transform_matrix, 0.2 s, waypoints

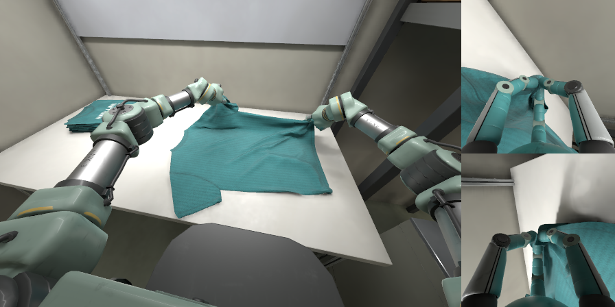R 801 -259 97, 73 -2 -68, -57 53 -63, 1, tips 0 -10 143, 7 3 142, -8 3 142. L 857 214 154, 88 -6 -47, 46 -7 88, 1, tips 0 9 144, 7 -4 143, -8 -2 143. Base. Camera 108 15 499, 70 14 -70, 19 -98 0
right matrix: -0.373 -0.570 0.732 0.801 -0.850 0.527 -0.023 -0.259 -0.373 -0.631 -0.680 0.097; gripper: 0.001; thumb: 0.000 -0.010 0.143; index: 0.007 0.003 0.142; middle: -0.008 0.003 0.142
left matrix: 0.082 0.462 0.883 0.857 0.996 -0.067 -0.058 0.214 0.033 0.884 -0.466 0.154; gripper: 0.001; thumb: 0.000 0.009 0.144; index: 0.007 -0.004 0.143; middle: -0.008 -0.002 0.143
base: 0.000 0.000 0.000

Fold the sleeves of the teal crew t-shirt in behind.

right matrix: -0.373 -0.569 0.733 0.801 -0.850 0.527 -0.023 -0.259 -0.373 -0.631 -0.680 0.097; gripper: 0.022; thumb: 0.000 0.012 0.129; index: -0.020 -0.012 0.118; middle: 0.019 -0.010 0.120
left matrix: 0.069 0.445 0.893 0.860 0.997 -0.062 -0.047 0.219 0.035 0.894 -0.448 0.170; gripper: 0.026; thumb: 0.000 -0.015 0.127; index: -0.021 0.012 0.117; middle: 0.021 0.012 0.118
